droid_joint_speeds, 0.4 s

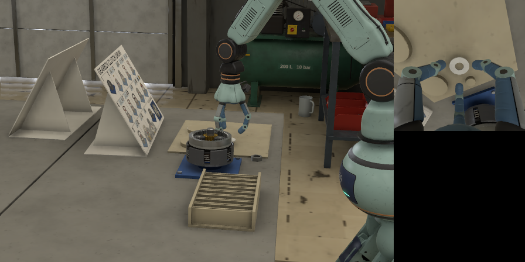R joints 30 26 112 7 35 -145, 379 -227 51, 1 0 -100, -33 94 0, 58, tips 0 -38 146, 32 18 146, -32 18 146. Torso joints 271. Base. Camera 548 1740 644, -3 -96 -29, -100 3 1

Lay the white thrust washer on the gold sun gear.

[-0.04, 0.15, 0.00, -0.02, -0.15, 0.06, 0.58, 0.000, 0.000, 0.000, 0.000, 0.000, 0.000, 0.000, 0.000, 0.000, 0.000, 0.000, 0.000, 0.000]
